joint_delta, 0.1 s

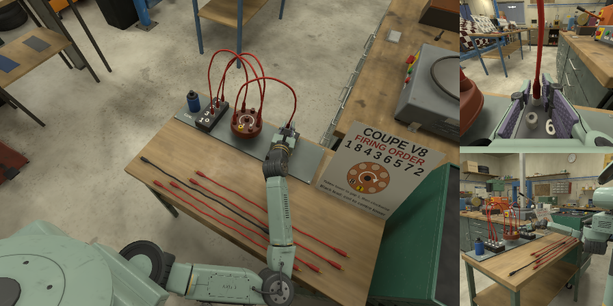R joints 70 78 -77 106 -136 36 38, 923 -113 101, 95 19 -24, 19 -98 0, 21. Torso joints 518. Base. Camera 320 -214 851, 42 27 -86, 53 -85 -1

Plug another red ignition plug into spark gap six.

R519497502523503507500500 B500500500
